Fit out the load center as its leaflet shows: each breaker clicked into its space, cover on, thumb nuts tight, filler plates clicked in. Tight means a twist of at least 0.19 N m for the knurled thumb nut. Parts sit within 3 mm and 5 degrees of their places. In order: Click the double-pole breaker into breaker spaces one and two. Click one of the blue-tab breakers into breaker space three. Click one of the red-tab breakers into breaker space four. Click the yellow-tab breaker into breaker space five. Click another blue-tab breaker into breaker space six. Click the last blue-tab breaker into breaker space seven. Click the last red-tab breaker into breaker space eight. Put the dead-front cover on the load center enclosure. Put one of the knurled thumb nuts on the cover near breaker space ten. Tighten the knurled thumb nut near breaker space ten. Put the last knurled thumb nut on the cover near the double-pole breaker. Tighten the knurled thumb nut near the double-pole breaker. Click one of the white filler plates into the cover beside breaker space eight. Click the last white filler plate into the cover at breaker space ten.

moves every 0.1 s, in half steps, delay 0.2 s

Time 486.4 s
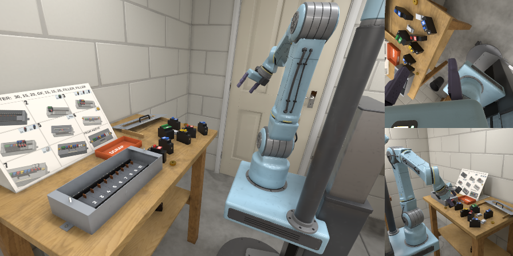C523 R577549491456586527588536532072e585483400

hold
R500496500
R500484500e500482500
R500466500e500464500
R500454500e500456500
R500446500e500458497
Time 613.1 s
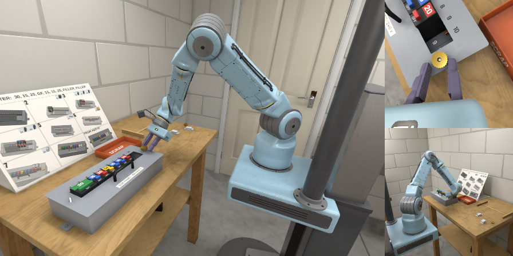C523 R459595415451570448427500569031e511497395

R504500485
R525500511
R540500528
R529500526e497496517
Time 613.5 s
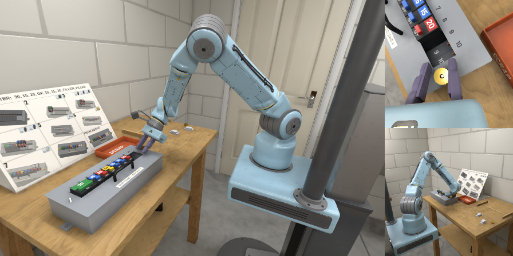C523 R455595411450570448427500569031e512497394

R508500514
R499500506
hold
hold
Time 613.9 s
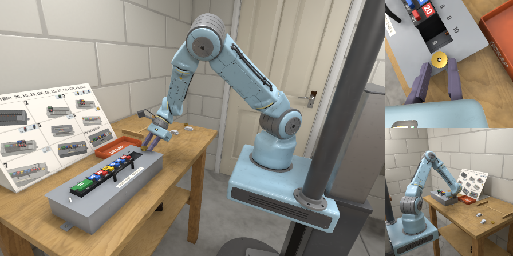C523 R459595415451570448427500568031e511497396

hold
R481498484
R468498469
R481500467
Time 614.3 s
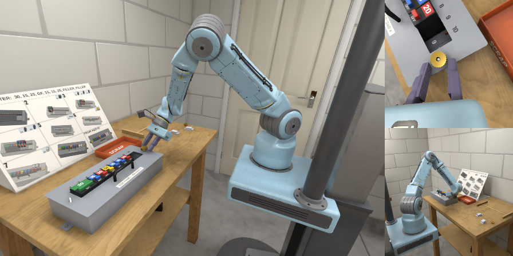C523 R459595415451570448427500569031e511497396

R504500485
R525498511
R536500526
R526500526
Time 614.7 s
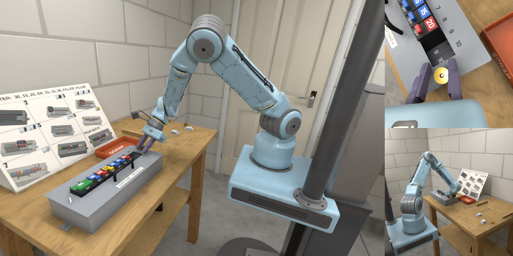C523 R456595411451570448427500569031e512497394

R505500514
R480500490
R467500472
R482500469
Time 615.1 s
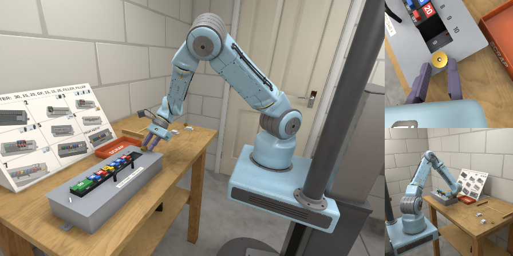C523 R459595415451570448427500569031e511497396

R505500484
R525500511e502494503
R537500527e500492517
R526500526
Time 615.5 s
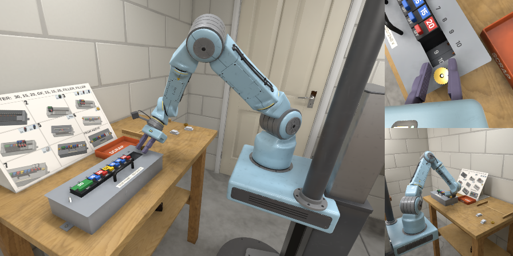C523 R456595411451570448427500569031e512497394

R505500514
R480500490
R470500472
R483500470
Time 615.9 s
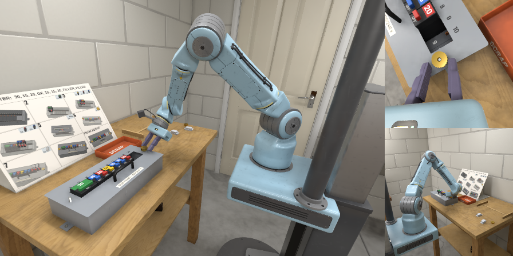C523 R458595415451570448427500569031e511497395

R505500484
R524500510
R536500526
R527500527
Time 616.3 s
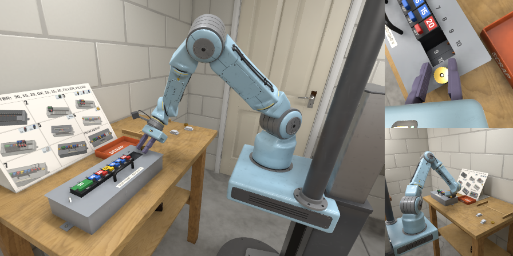C523 R456595411451570448427500569031e512497394

R505500514
R480500490
R468500474
R483500470
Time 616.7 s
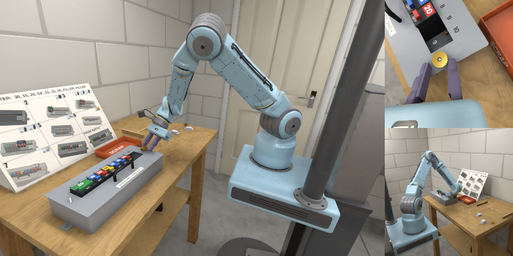C523 R459595415451570448427500569031e511497396

R505500484e506500481
R524498510
R536500526
R525500524
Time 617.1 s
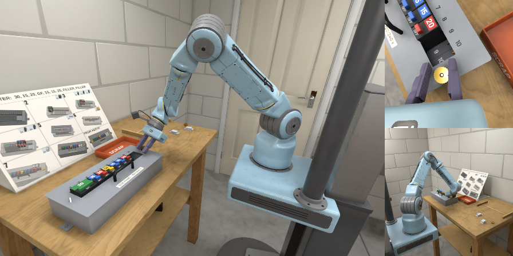C523 R456595411451570448427500569031e512497393

R505500514
R480500490
R470500472
R483500470
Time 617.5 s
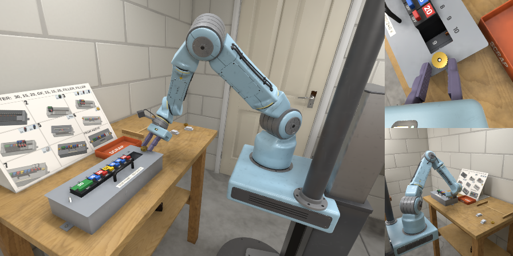C523 R459595415451570448427500569031e511497395

R507500485
R525498511
R535498524
R525500524
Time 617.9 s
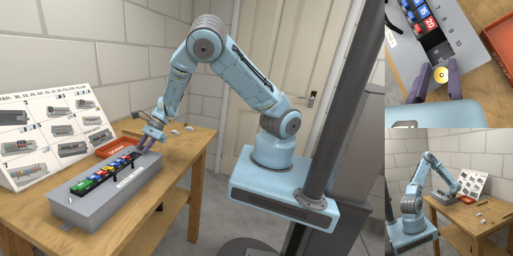C523 R456595411451570448427500569031e512497394

R504500512
R481500491
R471500474e498512474
R484500472
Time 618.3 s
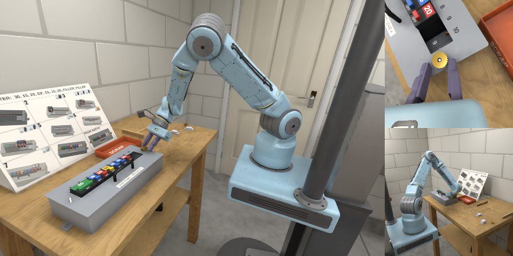C523 R459595415451570448427500569031e511497396

R505500484
R523498511
R535498524
R526498526
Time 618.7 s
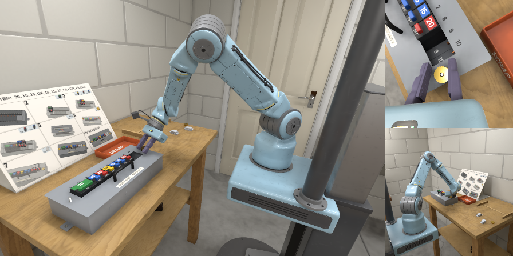C523 R456595411451570448427500569031e512497393

R507500517
R498500507
R498500504
hold
